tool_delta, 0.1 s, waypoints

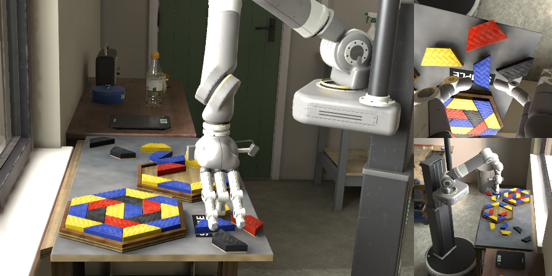R 41 566 1370, 1 100 -5, 23 -5 -97, 43, tips 0 -34 158, 30 123 159, 0 32 160, -30 122 159. Base. Camera 1465, 1 28 96, 100 -5 0

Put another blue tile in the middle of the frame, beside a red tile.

R500498511501500500499t500501500i500502498m500500500r500502498 B500500500
